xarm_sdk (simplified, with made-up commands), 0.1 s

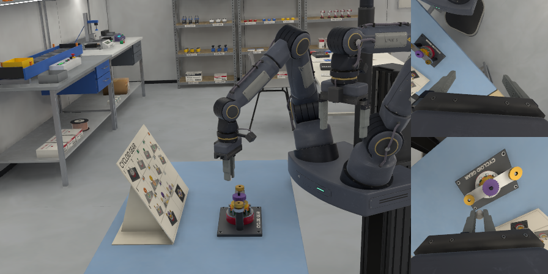R 457 -50 145, 0 -1 -100, 79 62 0, 17. L 311 351 382, 0 0 -100, -31 95 0, 110. Base. Camera 1111 1427 775, -35 -89 -29, -92 38 -5
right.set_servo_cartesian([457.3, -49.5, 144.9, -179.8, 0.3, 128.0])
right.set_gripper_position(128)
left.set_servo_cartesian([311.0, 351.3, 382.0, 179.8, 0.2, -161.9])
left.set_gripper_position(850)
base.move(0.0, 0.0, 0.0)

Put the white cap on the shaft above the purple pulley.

right.set_servo_cartesian([454.0, -2.2, 143.2, -179.9, -0.2, 129.0])
right.set_gripper_position(60)
left.set_servo_cartesian([311.0, 351.3, 381.8, 179.8, 0.2, -161.9])
